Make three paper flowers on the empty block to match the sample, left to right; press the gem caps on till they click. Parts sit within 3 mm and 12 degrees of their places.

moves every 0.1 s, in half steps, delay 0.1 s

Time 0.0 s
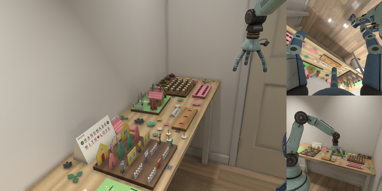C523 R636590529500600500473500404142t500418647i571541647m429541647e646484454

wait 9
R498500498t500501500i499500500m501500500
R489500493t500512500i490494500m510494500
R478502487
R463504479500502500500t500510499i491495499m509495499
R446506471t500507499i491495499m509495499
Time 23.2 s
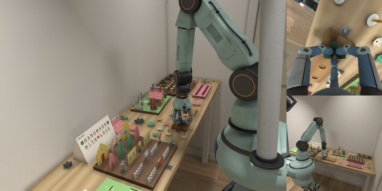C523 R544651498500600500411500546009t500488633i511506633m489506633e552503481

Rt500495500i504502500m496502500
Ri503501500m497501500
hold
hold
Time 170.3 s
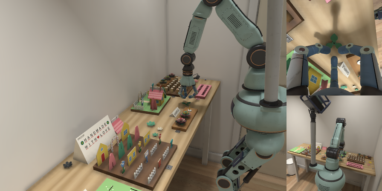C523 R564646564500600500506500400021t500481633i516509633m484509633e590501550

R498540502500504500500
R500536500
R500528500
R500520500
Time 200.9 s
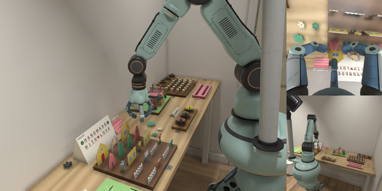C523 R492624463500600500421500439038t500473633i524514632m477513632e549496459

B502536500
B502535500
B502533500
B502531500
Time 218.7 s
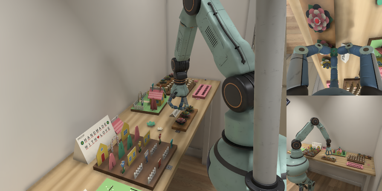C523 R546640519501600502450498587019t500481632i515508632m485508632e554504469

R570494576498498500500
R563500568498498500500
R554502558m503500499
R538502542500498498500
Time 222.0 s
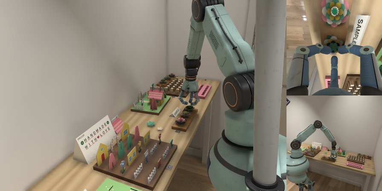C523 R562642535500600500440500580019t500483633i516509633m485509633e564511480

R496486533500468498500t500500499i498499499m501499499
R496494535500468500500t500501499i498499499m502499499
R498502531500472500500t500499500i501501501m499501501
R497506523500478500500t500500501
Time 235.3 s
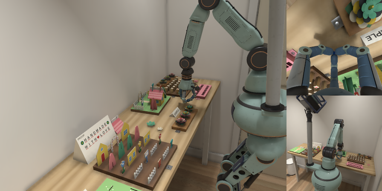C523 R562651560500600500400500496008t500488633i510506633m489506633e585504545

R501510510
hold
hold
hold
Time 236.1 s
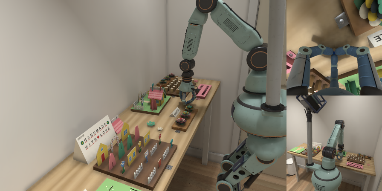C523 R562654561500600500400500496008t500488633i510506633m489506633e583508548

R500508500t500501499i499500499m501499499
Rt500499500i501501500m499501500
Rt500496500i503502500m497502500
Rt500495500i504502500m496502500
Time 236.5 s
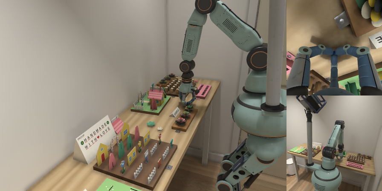C523 R562655561500600500400500496009t500488633i510506633m489507633e582509548

hold
Rm499501500
hold
R500492500
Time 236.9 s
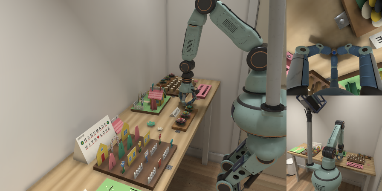C523 R562655561500600500400500496017t500483633i514508633m485508633e582509548

R500484500t500499500i502501500m499500500
R500472500
R500462500
R500460500
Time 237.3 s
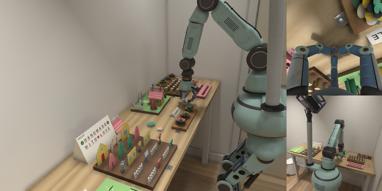C523 R562651561500600500400500496019t500483632i515509633m485509633e584506547

R500464500
R500480500
R500494500
hold
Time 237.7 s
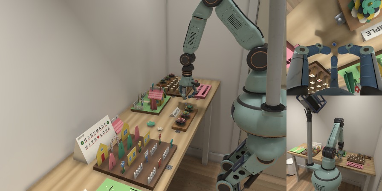C523 R562645561500600500400500496020t500482632i516509633m485509633e589501544

hold
hold
R500510500
R500520500
R500530500
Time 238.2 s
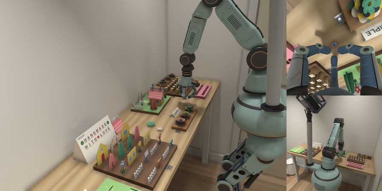C523 R562646561500600500400500496020t500482632i516509633m485509633e588502545

R500536500
R500532500
R500524500
R500516500
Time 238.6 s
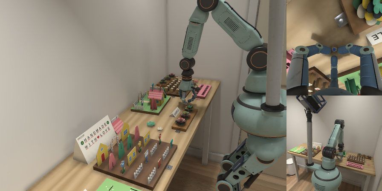C523 R562652561500600500400500496020t500482632i516509633m485509633e584507547

R500512500t500505500i495497500m505498500
R500508500
Rt500505500m505497500
Rt500504500i495497499m505497499
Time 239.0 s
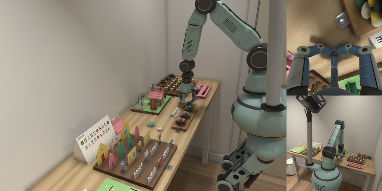C523 R562655561500600500400500496013t500486633i513507633m488507633e582509548

Rt500504500i495497499m505497499
Rt500500499i499499499m501499499
Rt500502497i496498496m504497496
R500500500i496498496
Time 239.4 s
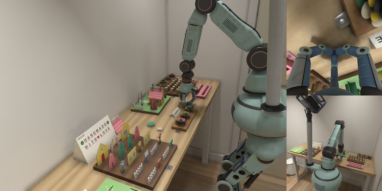C523 R562655561500600500400500496008t500488633i510506634m490506634e582509548

R500490500m504498497
R500480498i497498498
R498466486
R496454472
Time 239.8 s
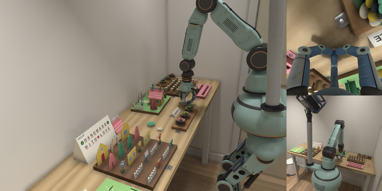C523 R562653561500600500400500496008t500487632i510506633m490506633e583507548

R492446453
R490444435
R489454429
R491472433
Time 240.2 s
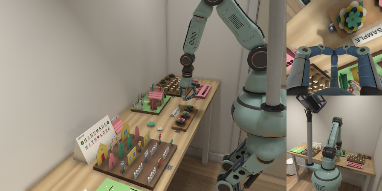C523 R560642552500600500400500496008t500487632i511506633m490506633e589498538

R494490450
R496500466
R496502482
R499502494498498500500
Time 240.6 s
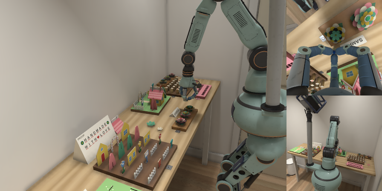C523 R559638540500600501400500496008t500487632i511506633m490506633e591495531

hold
R500500502
hold
R500500498
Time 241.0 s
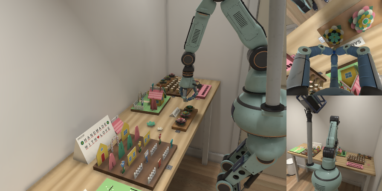C523 R559639540500600500400500495008t500487632i511506633m490506633e591495531

R505502491
R510504485
R515508478
R515512476
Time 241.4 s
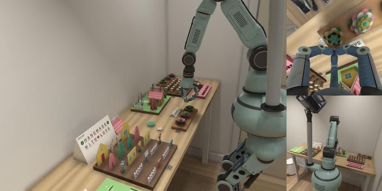C523 R560639538500600500400500495008t500487632i511506633m490506633e591495530

R510516483m503497498
R507516491
R503514496
R500512498
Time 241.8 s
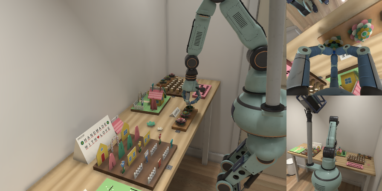C523 R562642534500600500400500495008t500487632i510506633m490506633e588496529

R500512500
R500510500
R500508500
hold
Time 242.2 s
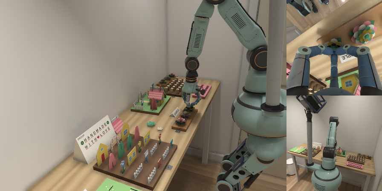C523 R562645534500600500400500495008t500487632i510506633m490506633e586498530

hold
hold
R500504500t500505497i494496496m506495495
R500506500t500512492i486491488m515491487
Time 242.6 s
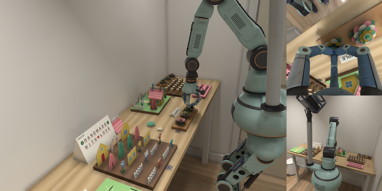C523 R562645534500600500400500495008t500487632i510506633m490506633e586499530

R500508500t500519485i477486477m523486476
R500510500t500521483i475485473m525485473
R498512500m526484472
R498514500t500521482i474484472
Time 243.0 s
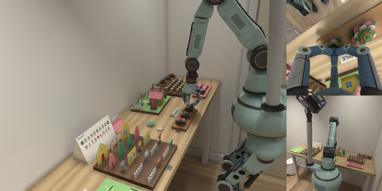C523 R562645534500600500400500495008t500488632i511506632m490506632e585499530

R500516500t500522482i473484471m527484470
R500518502
R500520502
R498522500
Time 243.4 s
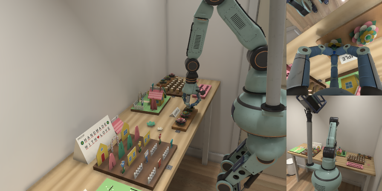C523 R562646534499600500400499495008t500488632i511506632m490506632e585499530

R498524500
R498526500
hold
hold
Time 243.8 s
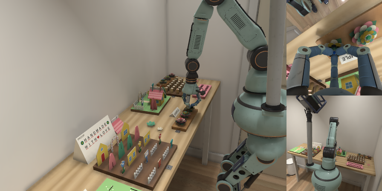C523 R562646534499600500400499495009t500488631i511506632m490506632e585499530

R500518502
R500512502
R498506500
R500500500t500517488i478487480m522487480
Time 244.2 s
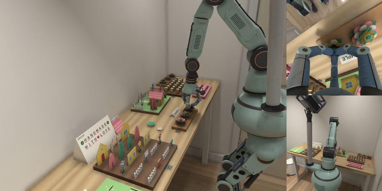C523 R562646534500600500400500495008t500488632i511506632m490506632e585499530

R500500500t500506496i491495494m509495494
R500500502t500499500i501500500m499500500
Rt500496499i503502499m497502499
R500500500
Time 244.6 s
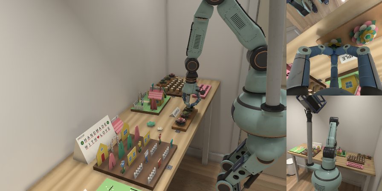C523 R562645534500600500400500495009t500487632i511506632m490506633e585499530

Rt500498500i503502500m497502500
Rt500499501m498501501
hold
hold
R500492500m499500500
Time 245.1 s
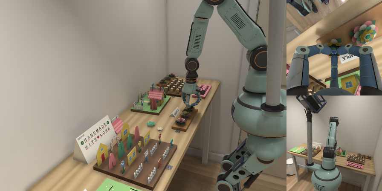C523 R562645534500600500400500495016t500484632i514508632m487508632e585499530

R500480500t500494500i505503501m494503500
R500462500t500484501i516509503m484509502
R500444500t500481506i518510507m482511507
R500426500
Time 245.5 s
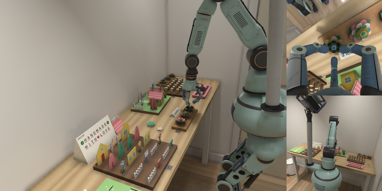C523 R562637534500600500400500495043t500470635i526515635m474515635e593493528

R502414500i507504504
R502408500
R500410500
R500424500
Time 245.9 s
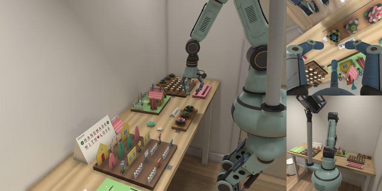C523 R562620534499600500400499495058t500464639i532518639m468519639e607486524

R500440500
R500462500t500499500
R500480500t500498501
R500492500
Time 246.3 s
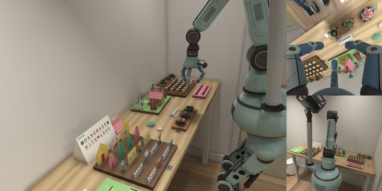C523 R562609534499600500400499495058t500463639i532519639m468519639e619481521

hold
hold
hold
hold
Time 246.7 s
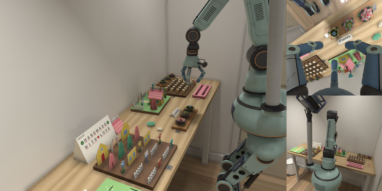C523 R562608534500600500400500495059t500462640i532519639m468519639e620481521

hold
hold
hold
hold
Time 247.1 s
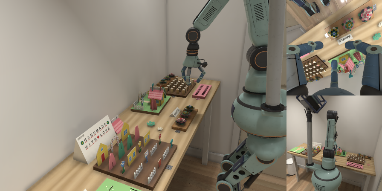C523 R562608534500600500400500495059t500462640i532519639m468519639e620481521

done
